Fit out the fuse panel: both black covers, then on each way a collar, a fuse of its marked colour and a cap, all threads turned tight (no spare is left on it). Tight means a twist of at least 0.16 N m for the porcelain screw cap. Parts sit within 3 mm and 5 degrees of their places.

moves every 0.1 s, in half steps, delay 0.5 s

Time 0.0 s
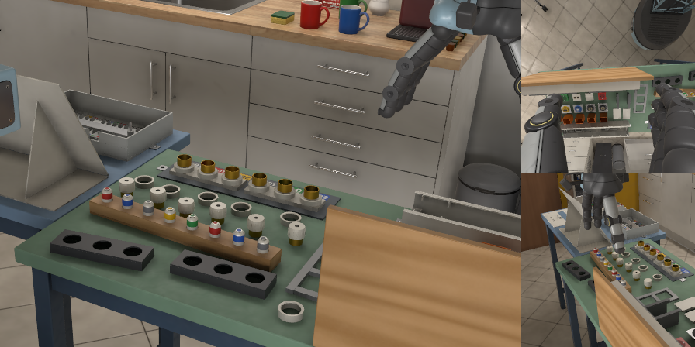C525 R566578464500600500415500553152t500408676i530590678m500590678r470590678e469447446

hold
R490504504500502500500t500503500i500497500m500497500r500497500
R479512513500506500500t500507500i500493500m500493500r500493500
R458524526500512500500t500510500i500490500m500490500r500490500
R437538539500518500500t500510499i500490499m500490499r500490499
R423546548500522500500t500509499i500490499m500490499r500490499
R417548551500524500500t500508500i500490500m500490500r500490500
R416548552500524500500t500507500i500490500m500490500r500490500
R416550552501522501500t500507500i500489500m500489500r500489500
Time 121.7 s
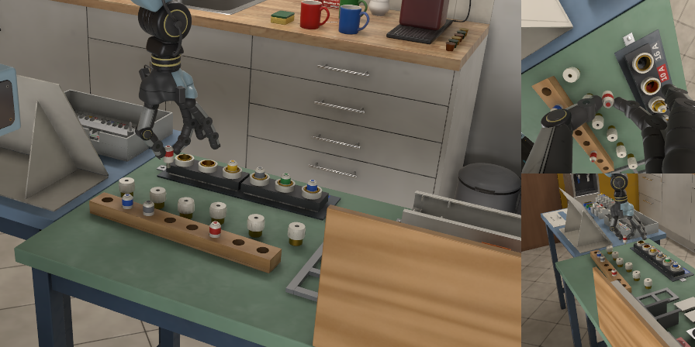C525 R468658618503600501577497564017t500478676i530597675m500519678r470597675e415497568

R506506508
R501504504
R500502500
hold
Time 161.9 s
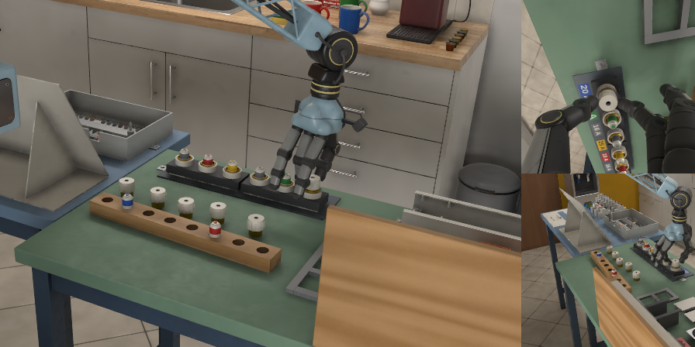C525 R538667602495600494437492423032t500471676i530595676m500527678r470595676e452540562

R499494499501446499500i500516490r500520487
R499490499500426500500i500515489r500516489e511464491
R500488500500416500500i500512491r500511492e521454484
R500488500500410500500i500508493r500507495e515458487
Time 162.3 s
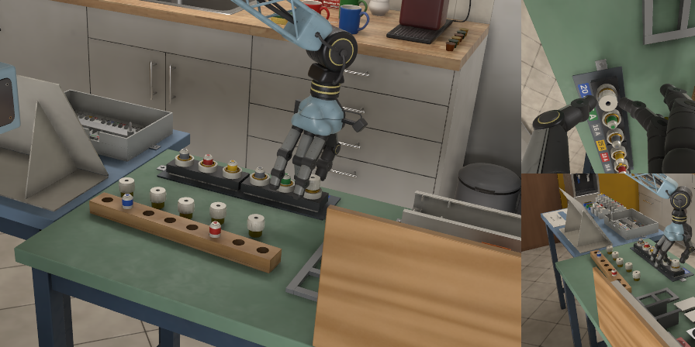C525 R538667602495600494438492422038t500468676i530600674m500529678r470599674e451540563

R499494501499410499500i500504497e506466491
R496498501499410499500i500502498
R497500500500410500500r500501499
R500498497500410500500
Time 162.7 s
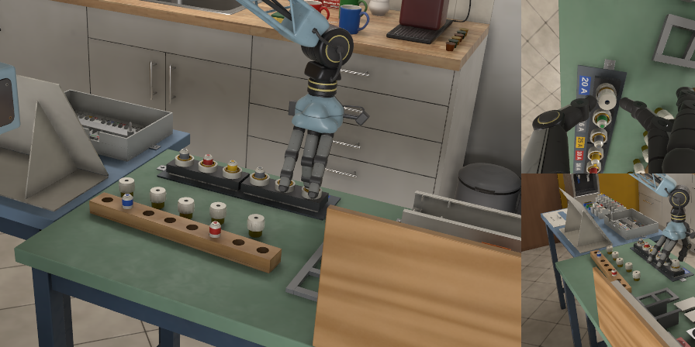C525 R538665602499600492490492401039t500468676i530622659m500530678r470622659e453533561

R500498497500410500500
R499500499500410500500r500502498
R500500497500410500500
R500500497500410500500
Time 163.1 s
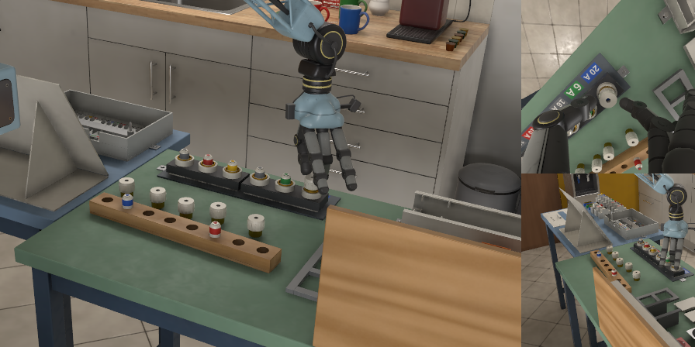C525 R538665602504600493546492412039t500468676i530624657m500530678r470623659e455527559

R499498499500408500500r500503497
R500500497500408500500
R501500496500406500500
R503498497500406500500
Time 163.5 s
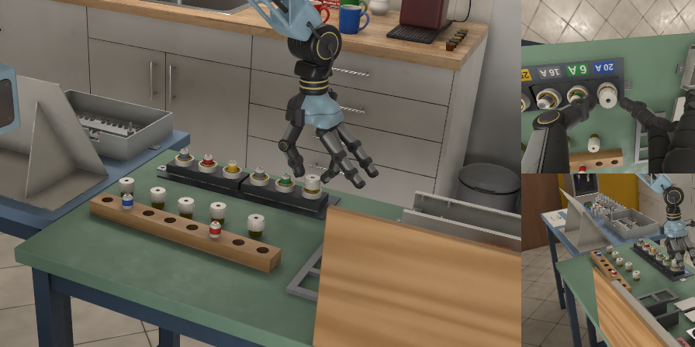C525 R538665602507600497591492459039t500468676i530625657m500530678r470623659e459520555

R500500497500406500500
R501500499500404500500
R501500499500404500500
R503498500500404500500
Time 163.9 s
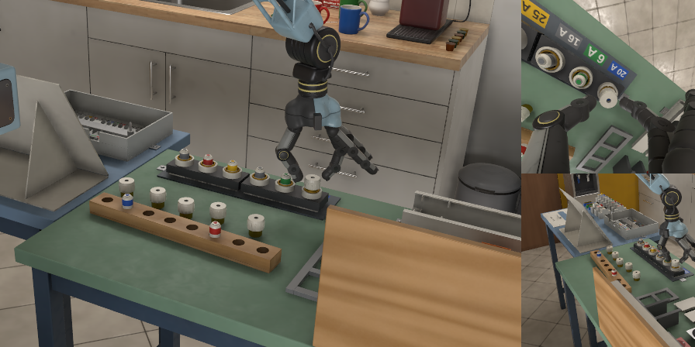C525 R538665602508600502594492534039t500468676i530625657m500530678r470623659e466515549

R501498499500402500500
R501502499499402501500
R503506500499402501500
R501508501497402500500
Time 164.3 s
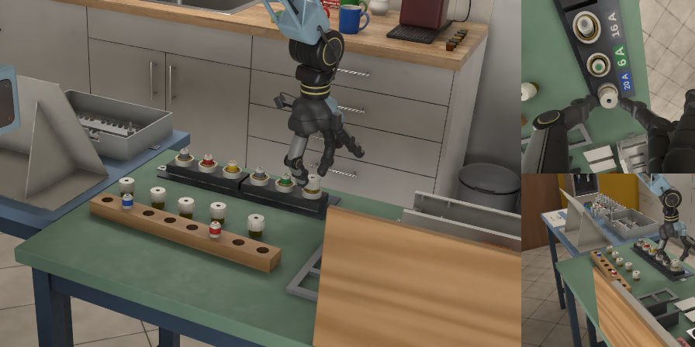C525 R538665601505600507550492586039t500468676i530625657m500530678r470623659e475514540

R501510501496404499500
R501510501496404499500t500501500m500498500r500502498
R500512500496412499500t500505500m500495500
R501508501499426499500
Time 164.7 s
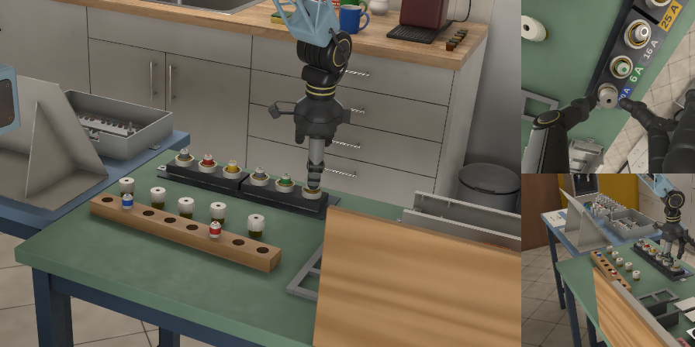C525 R538665601500600507489493599039t500468676i530625657m500530678r470623659e484517531

R499506501499456499500t500505500m500499500
Rt500505500m500501500
R500500500500498500500t500505500
Rt500501500m500496499
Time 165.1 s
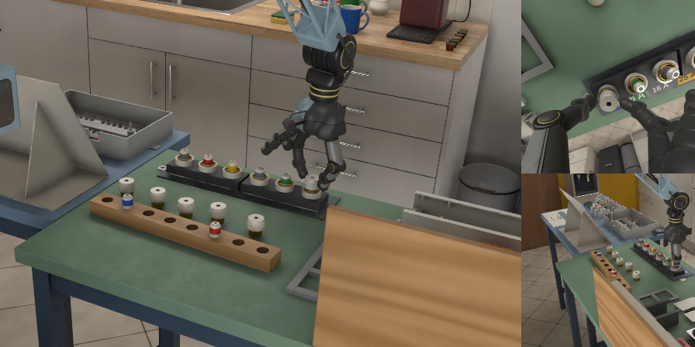C525 R539667602497600503428496569037t500469676i530625657m500529678r470622660e489524527

Rt500505498i500496504m500489497r500501499
Rt500509497i500493506m500482495r500497503
Rt500510496i500493506m500482494r500493506
R499500499500514500500t500514495i500492506m500477492r500492506
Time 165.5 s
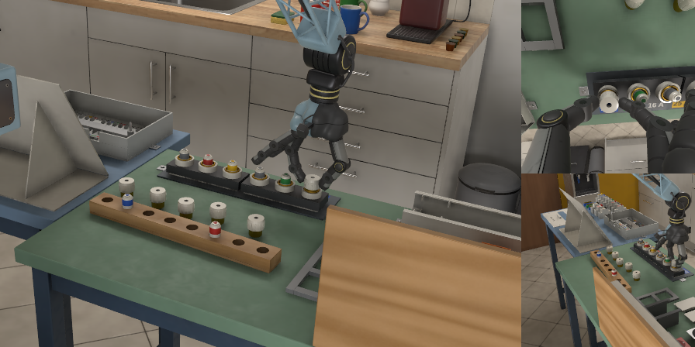C525 R539668602497600502416497554031t500474676i530625657m500529678r470622660e489526526

R499500499500540500500t500515494i500492506m500476491r500492506
R497500500500566500500t500516495i500492506m500475491r500493505
R497500500500584500500i500492505r500493504
R496498499500592500500i500492505
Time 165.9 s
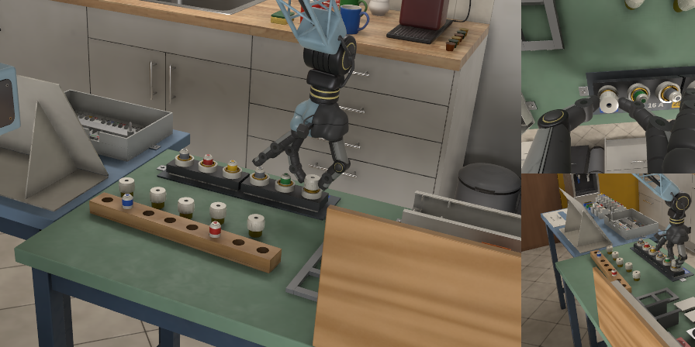C525 R539668602497600502416496554028t500474676i530619662m500526678r470618663e489526526

R496500499500594500500t500516494i500492505r500496503
R497500500500596500500i500492505r500493504
R496498501500598500500i500494503r500495503
R496498501500598500500i500497501r500502499
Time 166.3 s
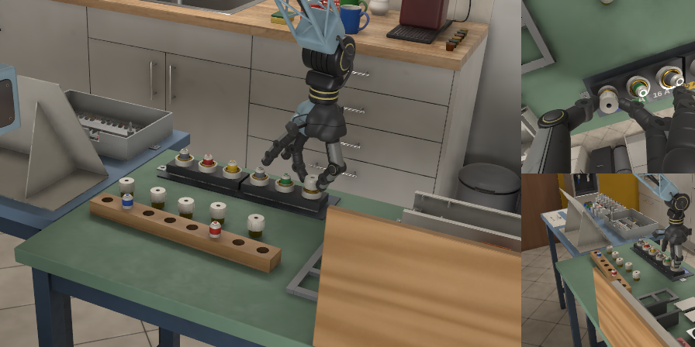C525 R539668602498600503445497584027t500475675i530610669m500525678r470609670e487523529

R497500503500598500500
R497498503500598500500i500497501
R497498503500598500500
R499500504500598500500i500496502
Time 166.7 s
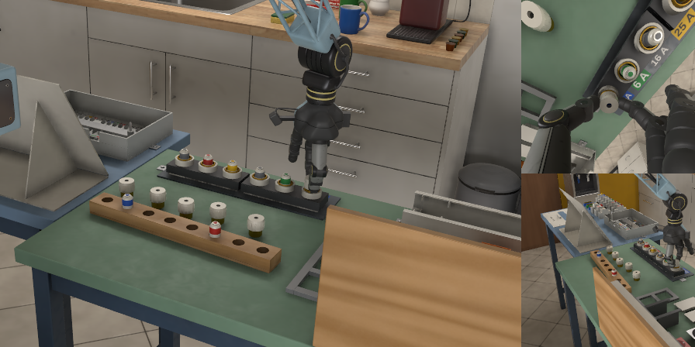C525 R538668602501600503512497599027t500475675i530600674m500526678r470599676e481520536

R500498503501598499500
R500498503501596499500
R500498503500594500500
R500498503500594500500
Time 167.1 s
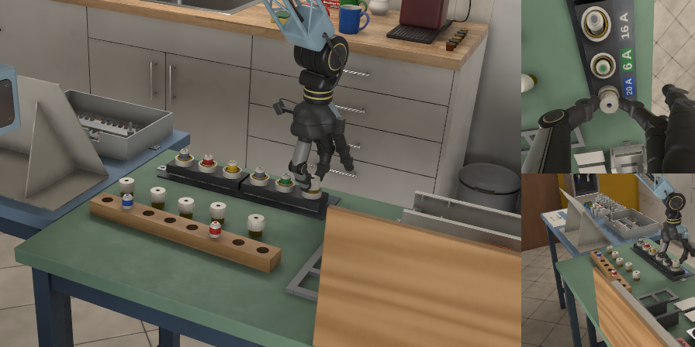C525 R538668602502600502575497566027t500475675i530597675m500526678r470606672e474519543

R500498503500594500500
R503498503500594500500
R503498503500594500500
R501498501500594500500
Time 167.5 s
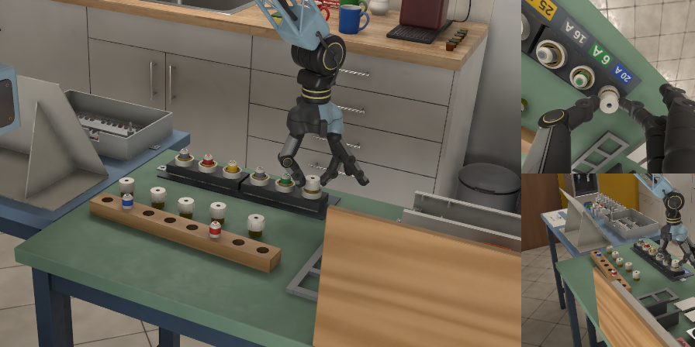C525 R538668602504600500600496502027t500475675i530595676m500526678r470606672e467521549

R503498500500594500500
R503498500500594500500
R504498499501592499500
R501498499501584499500
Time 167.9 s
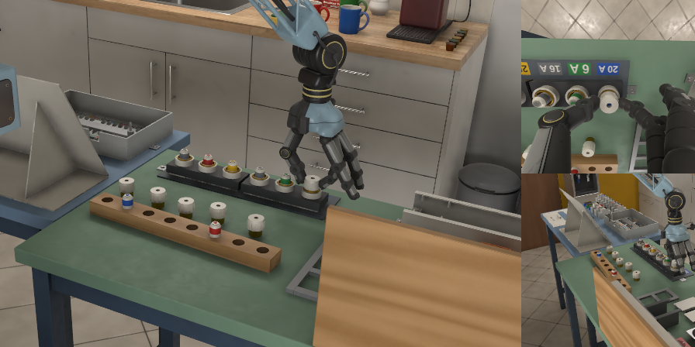C525 R538668602503600498578497438027t500475675i530595676m500526678r470606672e462525554

R501498499500564500500
R501498499500548500500
R499500499500540500500
R496498499500534500500
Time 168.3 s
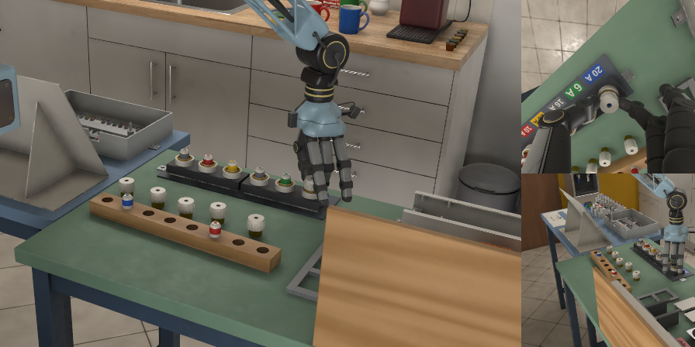C525 R538668602501600497522497402027t500475675i530595676m500526678r470606672e458529558

R496498499500524500500
R499500499500516500500
R500498497501514501500
R500498500500496500500
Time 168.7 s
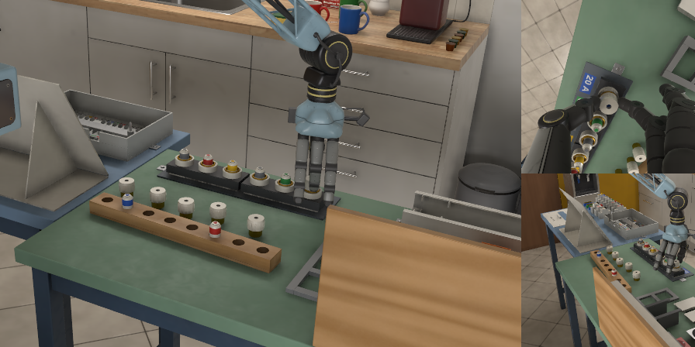C525 R539668602500600497479497402027t500475675i530595676m500525678r470606672e456531559

hold
hold
hold
hold
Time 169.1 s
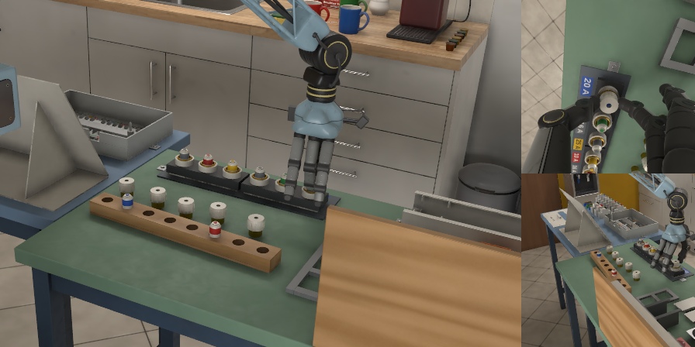C525 R539668602499600497469497405027t500475675i530595676m500525678r470606672e456532559

Rt500509497m500484495r500501499
R500496500500502500500t500502499m500497499r500501500
R499482499t500499500m500501500
R497464497500498500500r500501499
R484450482500478500500t500499500m500501500
R466454464499454501500t500497500i500508496m500503500r500505497
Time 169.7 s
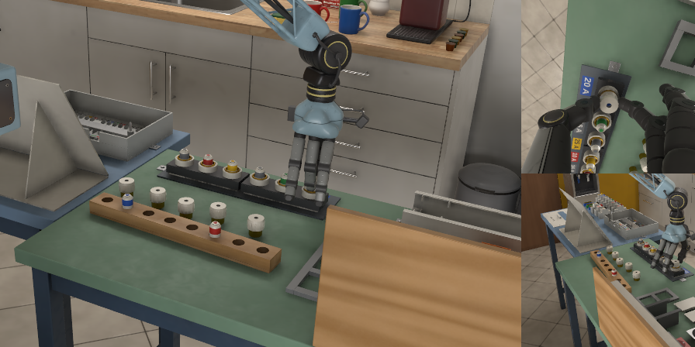C525 R539668602500600497473497404027t500475675i530595676m500525678r470606672e456532559

R451472450497434500500t500493500i500517491m500506500r500512491
R441490443496424499500t500492500i500520488m500506500r500512491
R437500439496418499500i500519487r500506495
R438500437494418500500r500506495
